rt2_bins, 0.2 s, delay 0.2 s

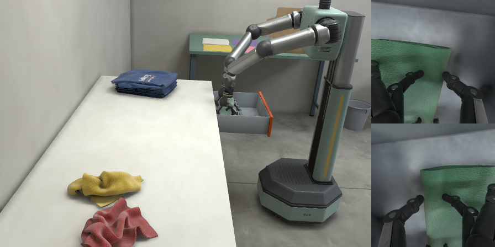R 574 -79 680, 4 0 -100, -100 0 -4, 37, tips 0 -28 145, 23 102 129, 0 26 147, -23 102 129. L 575 100 684, 5 1 -100, 100 2 5, 36, tips 0 28 145, 23 -102 129, 0 -26 146, -23 -103 129. Base. Camera 790 2302 1625, 1 -91 -41, -100 -3 5

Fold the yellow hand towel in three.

0 128 128 128 128 128 128 181 128 128 128 128 128 128 128 128 128 128 128 128 128 128 128 128 128 128 182 128 128 128 128 128 128 128 128 128 128 128 128 128 128 128
